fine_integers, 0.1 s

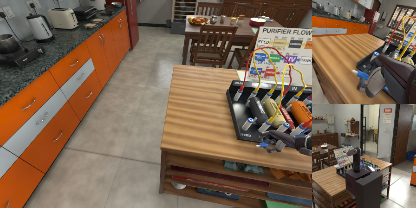R 494 -365 64, -9 40 -91, 95 32 5, 3, tips 15 27 90, 15 47 91, 6 38 52, -8 35 48, -18 35 43. Base. Head 10 46. Camera 130 11 608, 69 13 -72, 18 -98 0
49355,-36476,6378,-16245,-22766,-4058,310,1524,2710,8997,1547,4749,9107,557,3810,5238,-845,3507,4750,-1820,3464,4302,0,0,0,1786,7977

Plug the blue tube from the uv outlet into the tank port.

49031,-37359,8655,-15723,-24667,-3736,0,1762,4606,7851,2017,2886,7766,559,3813,5228,-853,3523,4739,-1786,3468,4285,-14,8,-5,1780,7977
